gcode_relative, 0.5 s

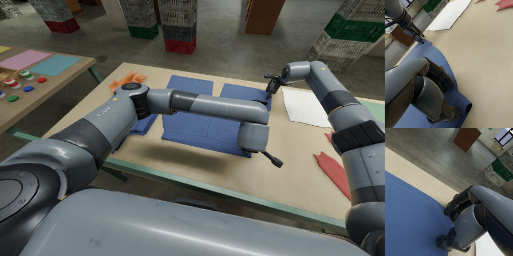R 773 -318 818, 0 0 -100, 97 -25 0, 41, tips 16 14 124, 26 72 125, 6 71 125, -15 71 121. L 402 -179 818, 1 0 -100, -87 49 -1, 38, tips 16 -17 124, 26 -72 125, 6 -71 125, -15 -71 121. Base. Head 10 55. Camera 119 13 1305, 57 10 -82, 17 -99 0

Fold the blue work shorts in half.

T1 G91 G1 X0.0 Y0.0 Z0.0 A0.0 B0.0 C0.0 S22.6
T1 M100 (thumb) 0.7 6.7 -0.8
T1 M100 (index) -0.7 -7.0 -0.1
T1 M100 (middle) 0.0 -7.5 0.1
T1 M100 (ring) 0.7 -8.7 0.0
T2 G91 G1 X0.0 Y0.0 Z0.0 A0.0 B0.0 C0.0 S19.3
T2 M100 (thumb) -0.2 -6.3 0.2
T2 M100 (index) -0.7 8.8 0.3
T2 M100 (middle) 0.0 8.1 0.2
T2 M100 (ring) 0.7 7.7 0.0
